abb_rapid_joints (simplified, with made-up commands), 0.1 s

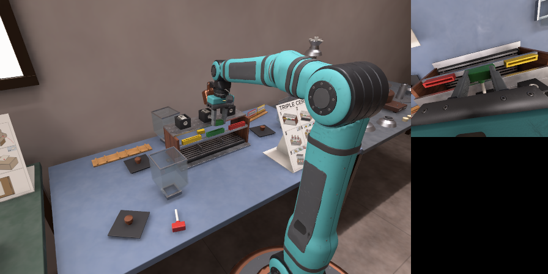R joints 24 -3 107 5 78 -10, 577 -203 188, 2 9 -100, 25 96 9, 43. Base. Camera -47 526 668, 60 -62 -50, -72 -69 -1
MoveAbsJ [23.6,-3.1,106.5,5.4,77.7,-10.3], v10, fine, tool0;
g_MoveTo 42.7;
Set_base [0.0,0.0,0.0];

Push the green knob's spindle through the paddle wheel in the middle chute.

MoveAbsJ [23.2,-0.8,104.2,5.4,77.7,-9.9], v100, fine, tool0;
g_MoveTo 32.8;
Set_base [-0.1,-0.1,0.0];
